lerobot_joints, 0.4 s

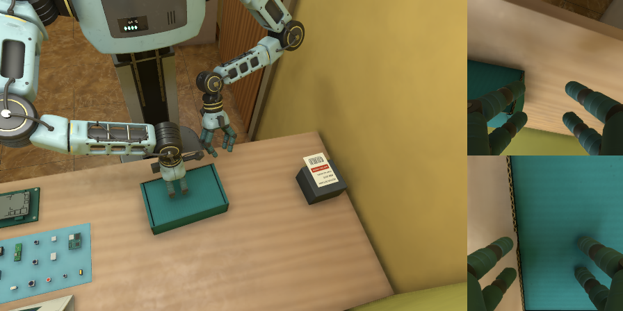R joints 70 26 -102 100 67 -73 83, 397 -50 85, 2 0 -100, 100 -6 2, 64, tips 18 -40 132, 19 40 131, -19 40 131, -19 -40 131. L joints 14 49 -77 130 -12 -76 2, 332 126 72, 59 -4 -80, -10 99 -12, 39, tips 19 28 131, 19 -28 131, -19 -27 131, -19 27 131. Torso joints 757. Base. Camera 791 -126 915, -43 29 -86, 40 91 11
{"right_j1.pos": 70.4, "right_j2.pos": 25.6, "right_j3.pos": -102.2, "right_j4.pos": 99.8, "right_j5.pos": 67.0, "right_j6.pos": -73.1, "right_j7.pos": 82.9, "right_grip.pos": 57, "right_thumb_x.pos": 18.4, "right_thumb_y.pos": -39.8, "right_thumb_z.pos": 131.5, "right_index_x.pos": 18.6, "right_index_y.pos": 40.5, "right_index_z.pos": 131.0, "right_middle_x.pos": -18.6, "right_middle_y.pos": 40.3, "right_middle_z.pos": 130.9, "right_ring_x.pos": -18.6, "right_ring_y.pos": -39.7, "right_ring_z.pos": 131.2, "left_j1.pos": 14.5, "left_j2.pos": 49.5, "left_j3.pos": -76.8, "left_j4.pos": 130.4, "left_j5.pos": -11.9, "left_j6.pos": -76.2, "left_j7.pos": 2.2, "left_grip.pos": 35, "left_thumb_x.pos": 18.6, "left_thumb_y.pos": 27.8, "left_thumb_z.pos": 131.3, "left_index_x.pos": 18.6, "left_index_y.pos": -27.7, "left_index_z.pos": 131.1, "left_middle_x.pos": -18.6, "left_middle_y.pos": -27.2, "left_middle_z.pos": 131.1, "left_ring_x.pos": -18.6, "left_ring_y.pos": 27.4, "left_ring_z.pos": 131.1, "t1.pos": 756.9, "forward.pos": 0.0, "left.pos": 0.0, "turn_left.pos": 0.0}

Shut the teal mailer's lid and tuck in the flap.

{"right_j1.pos": 70.9, "right_j2.pos": 25.9, "right_j3.pos": -101.4, "right_j4.pos": 99.7, "right_j5.pos": 69.0, "right_j6.pos": -73.9, "right_j7.pos": 81.2, "right_grip.pos": 56, "right_thumb_x.pos": 18.4, "right_thumb_y.pos": -39.7, "right_thumb_z.pos": 131.6, "right_index_x.pos": 18.6, "right_index_y.pos": 39.1, "right_index_z.pos": 131.0, "right_middle_x.pos": -18.6, "right_middle_y.pos": 39.3, "right_middle_z.pos": 131.9, "right_ring_x.pos": -18.6, "right_ring_y.pos": -39.3, "right_ring_z.pos": 131.1, "left_j1.pos": 9.9, "left_j2.pos": 60.5, "left_j3.pos": -70.4, "left_j4.pos": 132.7, "left_j5.pos": -13.8, "left_j6.pos": -66.3, "left_j7.pos": 19.2, "left_grip.pos": 35, "left_thumb_x.pos": 18.6, "left_thumb_y.pos": 28.0, "left_thumb_z.pos": 131.4, "left_index_x.pos": 18.6, "left_index_y.pos": -27.4, "left_index_z.pos": 131.5, "left_middle_x.pos": -18.6, "left_middle_y.pos": -27.8, "left_middle_z.pos": 131.5, "left_ring_x.pos": -18.6, "left_ring_y.pos": 28.0, "left_ring_z.pos": 131.5, "t1.pos": 756.7, "forward.pos": 0.1, "left.pos": 0.1, "turn_left.pos": 0.0}
